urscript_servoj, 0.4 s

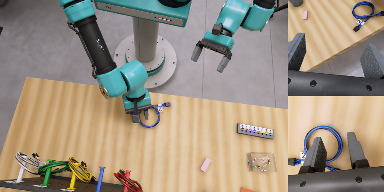R joints -23 58 83 136 -20 29, 682 139 75, 46 24 -86, 46 -89 0, 38. L joints 33 12 139 126 39 -21, 461 333 188, 87 -22 -45, -40 -83 -38, 94. Camera 861 198 868, -31 -7 -95, -24 97 0
servoj([-0.3950, 1.0101, 1.4496, 2.3783, -0.3570, 0.5071]) # right
rq_move(152) # right
servoj([0.5774, 0.2148, 2.4199, 2.1947, 0.6857, -0.3600]) # left
rq_move(0) # left

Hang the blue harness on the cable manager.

servoj([-0.3726, 1.0742, 1.3828, 2.5344, -0.4620, 0.3326]) # right
